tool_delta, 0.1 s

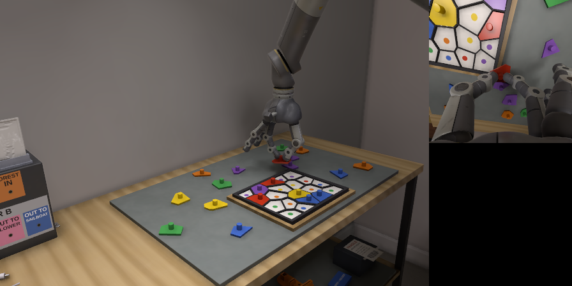R 192 401 1057, -1 100 1, -77 -1 63, 9, tips 0 -17 176, 30 110 168, 0 15 178, -30 111 167. Base. Camera 487, -1 32 95, 100 4 0

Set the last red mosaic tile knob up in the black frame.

R506472500501500456491t500503499i500500500m500495498r500501499 B500500500
